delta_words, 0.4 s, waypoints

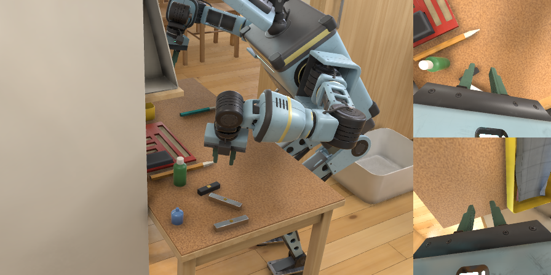R -122 667 1711, -21 98 -3, -85 -20 -48, 35. L 79 704 1108, 0 93 37, 99 5 -14, 34. Base. Camera 796, 2 50 87, 100 -4 0

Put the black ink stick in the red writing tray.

R right 0 L left 2 down 12 near 26 tipaway 6 cw 22 tipleft 3 B500500500
